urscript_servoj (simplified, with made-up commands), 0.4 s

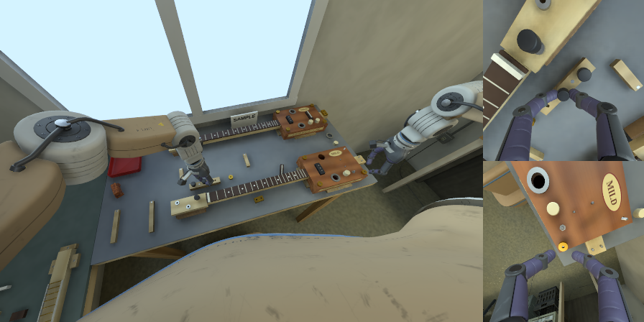R joints 74 84 -95 86 -68 0 119, 267 -590 103, 0 0 -100, 89 -45 0, 25, tips 0 -21 146, 0 21 146. L joints 80 -9 -120 57 -60 6 27, 402 59 39, 0 0 -100, 70 72 0, 15, tips 0 16 146, 0 -16 146. Torso joints 650. Base. Head -14 57. Camera 83 -21 646, 52 -13 -84, -25 -97 0
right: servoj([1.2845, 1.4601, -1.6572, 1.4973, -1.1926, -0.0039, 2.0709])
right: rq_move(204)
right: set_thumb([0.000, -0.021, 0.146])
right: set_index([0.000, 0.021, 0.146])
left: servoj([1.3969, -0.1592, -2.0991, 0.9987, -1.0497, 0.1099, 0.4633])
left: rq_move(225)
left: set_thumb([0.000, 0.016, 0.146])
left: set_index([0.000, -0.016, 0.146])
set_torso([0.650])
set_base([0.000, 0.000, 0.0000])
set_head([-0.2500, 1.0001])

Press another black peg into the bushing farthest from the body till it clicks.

right: rq_move(203)
right: set_thumb([0.000, -0.021, 0.145])
left: servoj([1.4123, -0.1496, -2.0863, 1.0251, -1.0621, 0.1060, 0.4736])
left: rq_move(254)
left: set_thumb([0.000, 0.003, 0.140])
left: set_index([0.000, 0.004, 0.138])
set_base([0.000, 0.000, 0.0004])
set_head([-0.2489, 0.9997])
